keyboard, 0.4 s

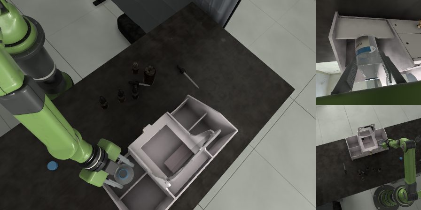R -26 668 14, 55 79 -27, 44 0 90, 56. Camera 766, 10 93 34, 99 -11 0

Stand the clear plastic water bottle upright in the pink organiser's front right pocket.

> a1 f4 x9
